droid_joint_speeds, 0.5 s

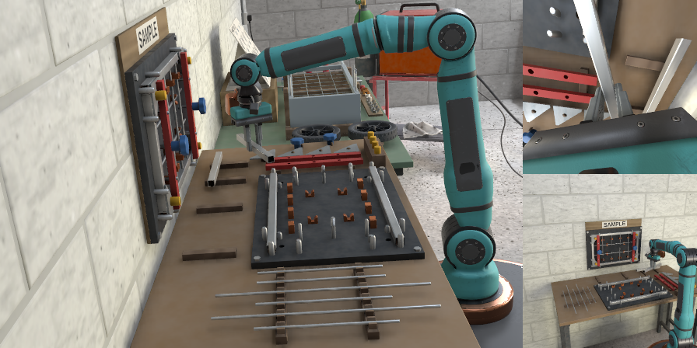R joints 4 1 101 0 78 57, 664 -46 96, 0 0 -100, 88 48 0, 20. Camera 380 1728 663, 14 -93 -34, -99 -12 -8

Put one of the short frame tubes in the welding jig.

[-0.06, -0.21, 0.22, 0.00, -0.01, -0.66, 1.00]
